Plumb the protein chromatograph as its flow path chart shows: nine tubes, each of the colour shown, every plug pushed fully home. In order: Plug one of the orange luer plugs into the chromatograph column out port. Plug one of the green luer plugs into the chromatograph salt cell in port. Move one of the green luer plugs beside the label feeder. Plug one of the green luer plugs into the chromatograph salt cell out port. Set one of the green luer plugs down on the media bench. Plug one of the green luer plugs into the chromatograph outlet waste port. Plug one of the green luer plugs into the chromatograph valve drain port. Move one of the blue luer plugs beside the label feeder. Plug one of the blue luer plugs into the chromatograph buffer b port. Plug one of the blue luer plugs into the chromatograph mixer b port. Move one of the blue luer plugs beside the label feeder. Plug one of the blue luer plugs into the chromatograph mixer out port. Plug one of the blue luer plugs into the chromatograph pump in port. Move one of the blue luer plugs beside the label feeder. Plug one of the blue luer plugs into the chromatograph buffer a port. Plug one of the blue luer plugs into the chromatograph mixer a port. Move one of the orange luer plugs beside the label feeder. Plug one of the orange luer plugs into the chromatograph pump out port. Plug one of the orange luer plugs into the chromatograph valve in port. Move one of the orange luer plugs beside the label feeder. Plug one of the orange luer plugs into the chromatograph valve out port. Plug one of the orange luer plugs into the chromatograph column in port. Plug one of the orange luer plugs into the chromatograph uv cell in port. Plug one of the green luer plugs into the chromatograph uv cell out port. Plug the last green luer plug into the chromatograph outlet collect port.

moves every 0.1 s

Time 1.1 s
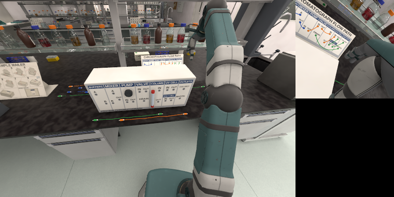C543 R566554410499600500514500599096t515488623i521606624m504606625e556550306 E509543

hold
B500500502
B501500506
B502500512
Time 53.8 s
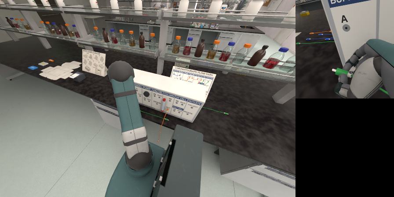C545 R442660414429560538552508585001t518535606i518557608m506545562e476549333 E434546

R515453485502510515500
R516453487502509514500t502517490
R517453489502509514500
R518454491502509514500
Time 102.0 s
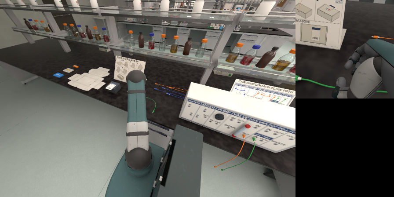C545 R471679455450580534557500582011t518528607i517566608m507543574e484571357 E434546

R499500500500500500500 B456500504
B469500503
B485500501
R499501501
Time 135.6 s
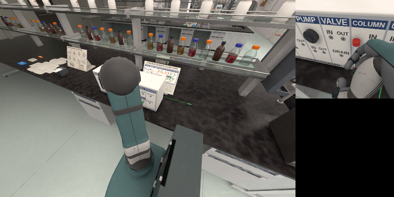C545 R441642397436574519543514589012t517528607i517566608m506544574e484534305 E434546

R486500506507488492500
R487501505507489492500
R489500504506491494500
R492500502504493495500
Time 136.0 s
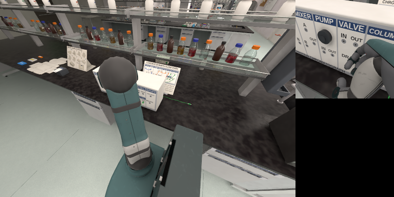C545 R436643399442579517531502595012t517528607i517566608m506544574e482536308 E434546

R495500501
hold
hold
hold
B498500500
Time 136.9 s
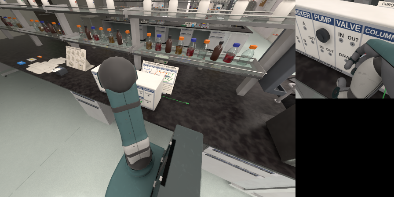C545 R436643399442580517529500596012t517528607i517566608m506544574e482536309 E434546

B454500498
B447500498
B441500497
B436500497
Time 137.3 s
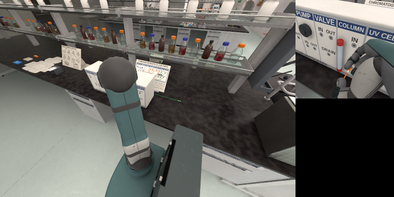C545 R436643399442580517529500596012t517528607i517566608m506544574e482536309 E434546

B432500496
B430500496
B429500497
B431500497
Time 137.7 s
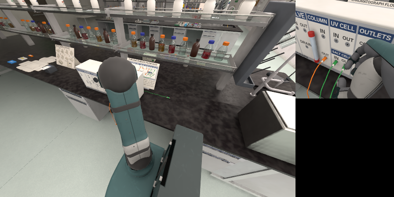C545 R436643399442580517529500596012t517528607i517566608m506544574e482536309 E434546

B433500497
B437500497
B441500497
B448500497
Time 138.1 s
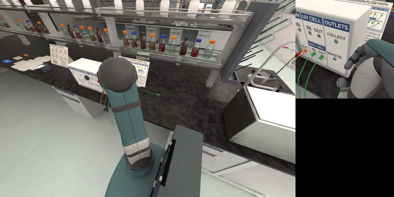C545 R435643399442580517529500596012t517528607i517566608m506544574e481536309 E434546

B455500498
B464500498
B473500499
B483500499
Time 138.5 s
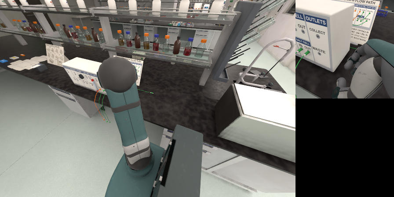C545 R435643399442580517529500596012t517528607i517566608m506544574e481536309 E434546

B492500500
hold
hold
hold
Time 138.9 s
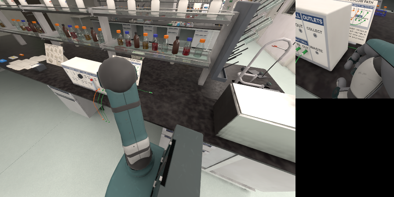C545 R436643399442580517529500596012t517528607i517566608m506544574e482536309 E434546

hold
R509503506500501498500
R519507513500502496500
R529510520499503495500
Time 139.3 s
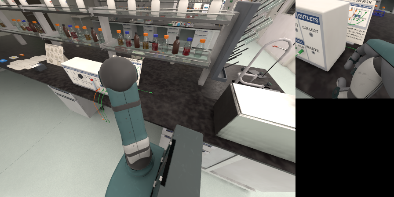C545 R439644402445581518530500595012t517528607i517566608m506544574e482536311 E434546

R536512524499504494500
R540514526499504493500
R542515527499503492500
R544515528499503492500
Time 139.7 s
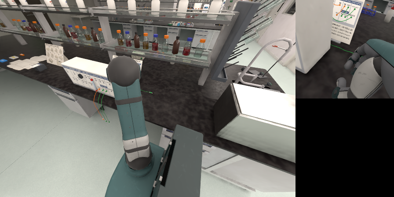C545 R455650412454587519535498594012t517528607i517566608m506544574e484539319 E434546

R545514528498503493500
R544514528498503493500
R544514527498502493500
R544514527498502493500
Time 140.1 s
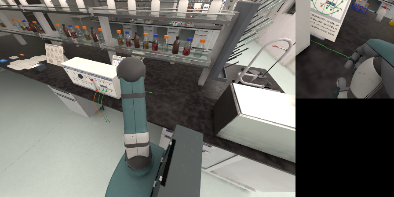C545 R473657424464592518538497592012t517528607i517566608m506544574e488544329 E434546

R544515528497502493500
R544515528497501493500
R543515527497501493500
R543514527497500494500
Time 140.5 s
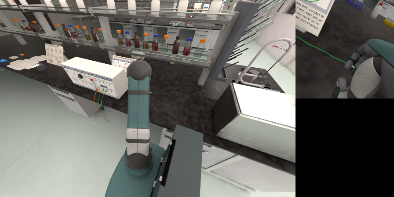C545 R491663436473595513539498592012t517528607i517566608m506544574e494552339 E434546

R543515527497500494500
R542517528498500494500
R539520529498500495500
R534526529498499496500
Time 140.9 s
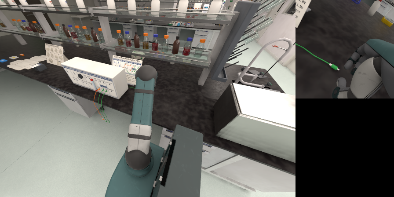C545 R508671448481598509539499592012t517528607i517566608m506544574e501563349 E434546

R528531529498499496500
R521533527
R514532523500500499500
R507527517500500499500
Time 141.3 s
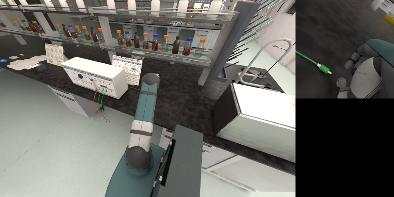C545 R517684460485599506538501592012t517528607i517566608m506544574e505580359 E434546

R503520512
R501511506
R500503502
hold
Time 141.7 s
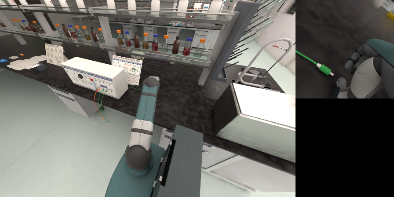C545 R518690463485599506538500593012t517528607i517566608m506544574e506586362 E434546

hold
R490503504501500501500
R481507508501500502500
R480511508501500502500
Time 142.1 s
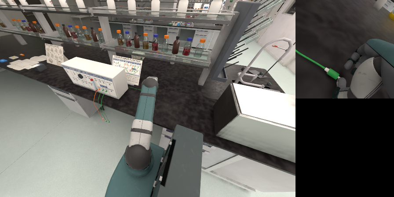C545 R514691465483598507538500593012t517528607i517566608m506544574e504588363 E434546

R485513506501500502500
R491511503
R496508501t501505500i501495500
R499506500
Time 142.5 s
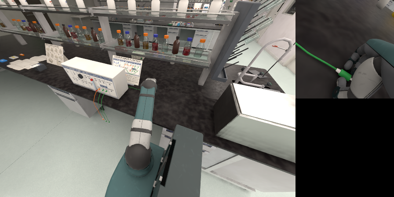C545 R510696466482598507538500593009t517530607i518564608m506544574e503592364 E434546

R500504500i501495500
Ri500495500
Rt500502500i500495500
Rt500502500i500495500
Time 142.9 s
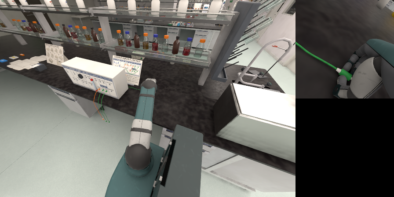C545 R510696466482598508538500593004t518532606i518558608m506544574e503592365 E434546

Rt500503500i501495500
Rt500501499i500498499
Rt500505498i501495497m500500498
R500499500t501509495i502492494m500500497
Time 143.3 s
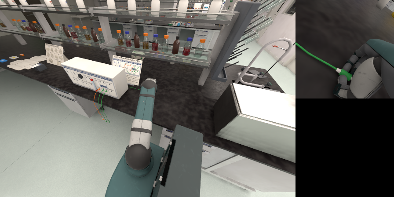C545 R510696466482598508538500593002t518533606i519557607m506544573e503592365 E434546

R500494499t501510496i502491495m500500497
R500489500t501510496i502490495m500500497
R500486500t501506498i501493497m500500497
R500485500t501503499i500496499m500500497
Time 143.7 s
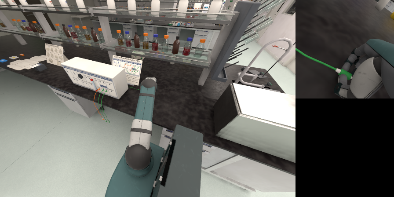C545 R510692466482598508538500593001t518534606i520556608m506544569e502589364 E434546

R500484500i499496498m500500497
R500489500m500500497
Rt500504498i500495497m500500497
hold
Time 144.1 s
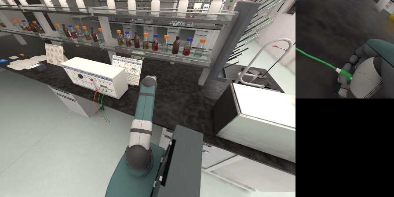C545 R510688466482598507538500593001t518534606i518557608m506544566e502587363 E434546

Rm500500497
R501499498t500505498i501494497m500501498
R507497492500501500500t501507496i502492495
R515495485500503500500m500501499
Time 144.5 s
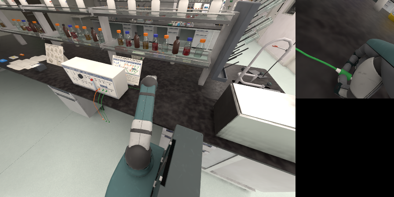C545 R512687464482598508539500592001t518534606i519556608m506545563e503585362 E434546

R522493477500504500500t501509496i502491495
R527493472500505500500
R528493470500505500500
R528494470499505500500
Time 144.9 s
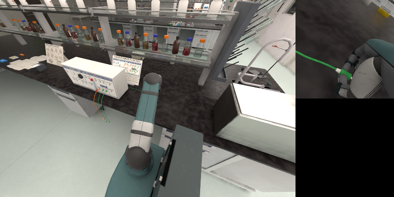C545 R523684453483598510546499589001t518534606i520556608m506545563e507576357 E434546

R527495469499505500500t501510495i501489494
R526495468499505499500i501490495
R525496466499505499500t501508496i501491495
R525497466499505499500t501510495i502490494
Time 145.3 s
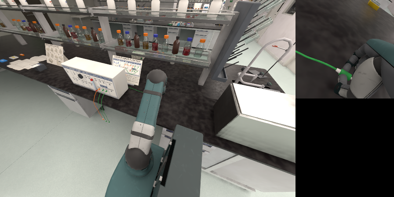C545 R534683439484598510552500585001t518534606i519556608m506545563e512568351 E434546

R524499466499505499500t501508496i502491495
R523499465499505499500t501510495i502490494
R522500464499505499500t501508496i502491495
R521501464499505499500
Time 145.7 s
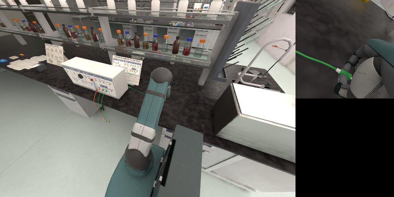C545 R543682424486598511558499581001t518534606i519556608m506545563e516562344 E434546

R521502463499505499500
R520502463499505499500t501509496i501490495
R520502463498505499500t501508496i501491495
R520502463498505499500
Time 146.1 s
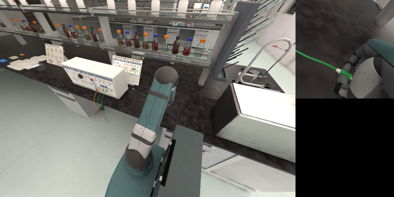C545 R551683408488599510564500577001t518534606i519556608m506545563e520557338 E434546

R520505463499505499500t501509496
R520508464499505499500t501508496
R519512465498505499500t501509496
R518515466498504498500t501508496
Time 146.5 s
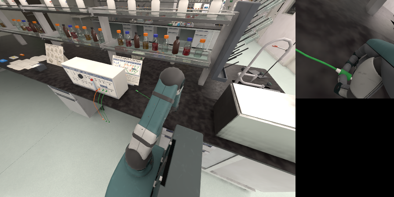C545 R558686395490599510569500572001t518534606i519556608m506545563e525556334 E434546

R518519467497503498500
R517520469497503498500
R514518474498502498500t501510495i502489494
R511513480499502498500t501508496i502491495
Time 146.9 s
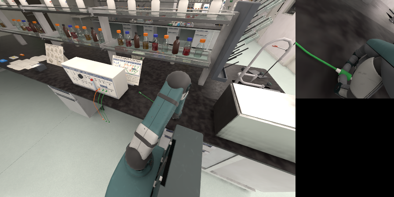C545 R565695382494600507572500569001t518534606i519556608m506545563e531559333 E434546

R506507489499501499500t500503499i500497499
Rt500499500i500501500
R501501498t500496501i499503500
R501501499t500494501i500505499
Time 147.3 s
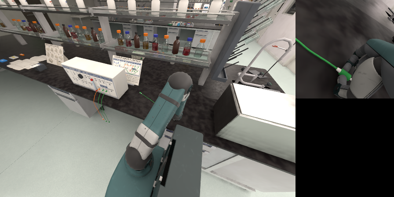C545 R567696380494600506573500569004t518532607i518558608m506545563e533560333 E434546

Rt499492500i499510499m500499505
Rt499492501i499510500m500499506
Rt499494500i499505500m500500506
Ri499500500m500500506
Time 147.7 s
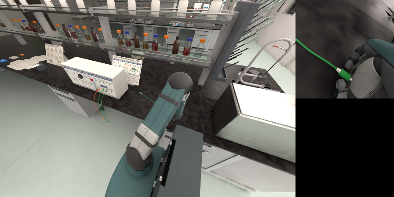C545 R567696380494600506573500569016t517524607i517567608m506544569e533560333 E434546

Rt500501499i500498499m500500506
Rt500507498i501494498m500499502
Rt501512497i502490496m500500497
R500499500t501513496i502490495m500500497
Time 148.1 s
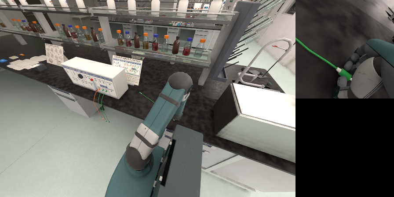C545 R567696380494600506573500569004t518532604i519560605m506544571e533561333 E434546

R500494500t501508498i501494498m500500497
R500488500t499494503i498508504m500499504
R501480502t499492503i498509504m500499504
R502475505t499491503i498510504m500500504
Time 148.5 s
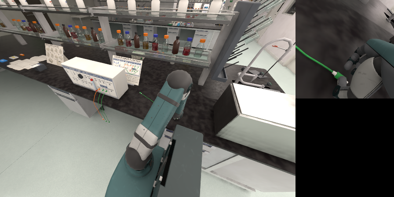C545 R567690380494600506573500569010t517529606i517566608m506543573e531557330 E434546

R503472508500499500500t500497501i499502501
R504473509t500501500i500499500m500501501
R503483506
R501494502i500499499
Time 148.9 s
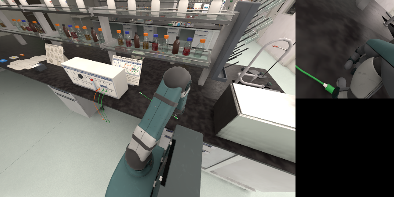C545 R568681383494600506572500569012t517528607i517566608m506543574e527551326 E434546

Ri500499499
hold
R498500501
R490500507501499501500
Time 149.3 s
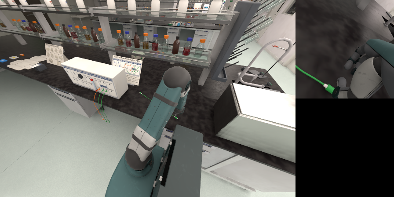C545 R567681384494600506572500570011t517529607i517566608m506544574e527551326 E434546

R481499515503499502500
R471498522505498502500
R464497527506498503500
R460497530506498504500
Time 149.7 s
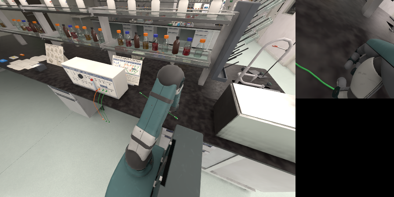C545 R555680393490599513570498571011t517529607i517566608m506544574e522551329 E434546

R459498531507497504500
R457498532507497505500
R457497532506497505500
R457497532506498506500
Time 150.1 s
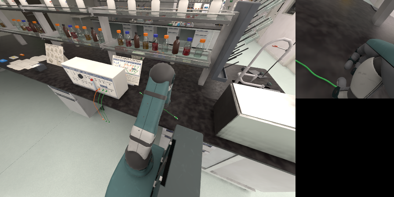C545 R539679405484597520567496574011t517529607i517566608m506544574e515552334 E434546

R457498532506498506500
R457498532506498506500
R457498531506498506500
R457497531506498507500
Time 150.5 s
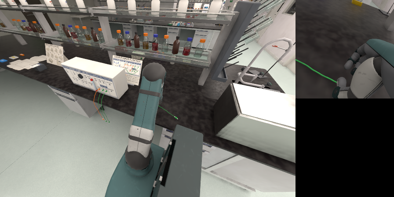C545 R519678420473592528565496576011t517529607i517566608m506544574e508554340 E434546

R457498531506498507500
R457497532505498507500
R458498532505499508500
R459500533505499508500
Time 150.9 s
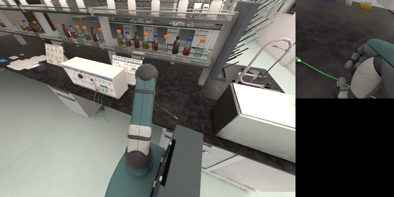C545 R501677434463586534564497577011t517529607i517566608m506544574e500558345 E434546

R461504534504499507500
R466510536504499507500
R472516537503500506500
R481522536502500504500
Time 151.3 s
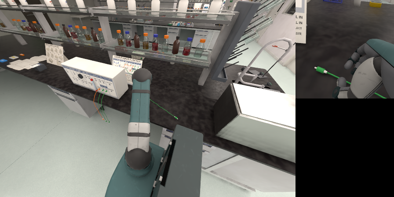C545 R488682450455581537563500577011t517529607i517566608m506544574e494568354 E434546

R489525532502500502500
R496523524
R500517517
R502509509
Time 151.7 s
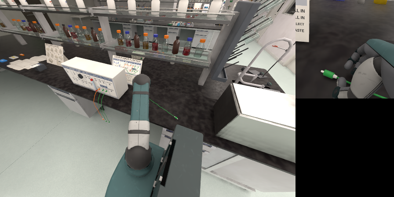C545 R485690459454580538563500577011t517529607i517566608m506544574e493580361 E434546

hold
hold
hold
R500500500
hold
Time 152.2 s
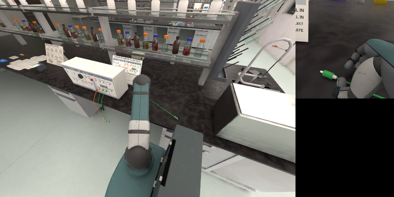C545 R486691459454580538563500577011t517529607i517566608m506544574e493581361 E434546

R497501503500500500500
R491504508500499500500
R487508511500498500500
R487510510500498500500
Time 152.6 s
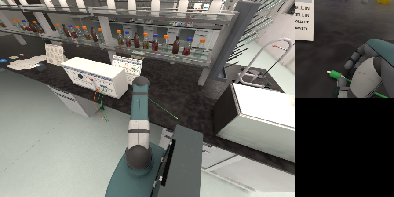C545 R482693462453580537562500578011t517529607i517566608m506544574e492584363 E434546

R492509507
R497508503
R499506501t501504500i501495500
R500504500
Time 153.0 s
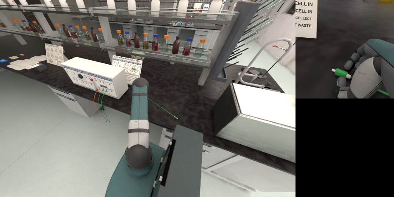C545 R480696464452580537561500579009t518530606i518564608m506544574e491588364 E434546

R500504500t500504500i500495500
Ri500495500
Ri500495500
Rt499499500
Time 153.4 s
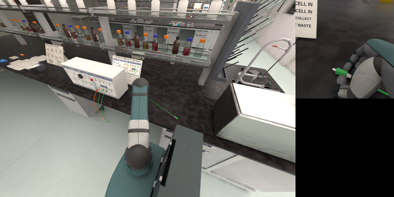C545 R480696464452580537561500579004t518532607i518559608m506544574e491588364 E434546

Rt499497500i500495500
Rt499501499i500499499
Rt500505498i501497498m500500498
Rt500508497i501494497m500500497
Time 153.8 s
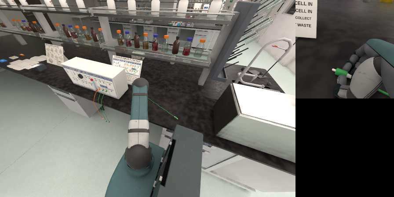C545 R480696464452580537561500579002t519533606i519557607m506544573e491588364 E434546

Rt500509497i501493497m500500497
Ri501493497m500500497
Rt500508497i501493497m500500497
R500498498t501513494i503488494m500500497
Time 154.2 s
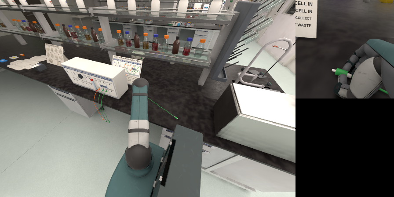C545 R480696464452580537561500579001t518534605i519557607m506544570e491588364 E434546

R500489496t501517491i503484491m500500497
R500477491501501502500t501515492i503485491m500500497
R497467482502503504500t501512494i502488493m500500497
R494463474503504506500t501509496i502491495m500500497
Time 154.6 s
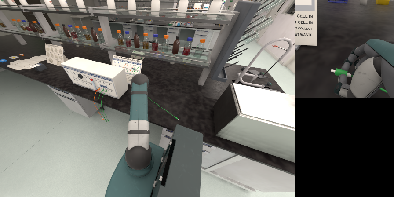C545 R480685459450577540564501577001t517534606i523556608m507544566e491580360 E434546

R490462467504504508500t501511494i500489493m500500497
R487463462505504509500t503513492i498488492
R486464460505504510500t503515491i501486491m500501498
R485465459504504510500t503516491i503485490
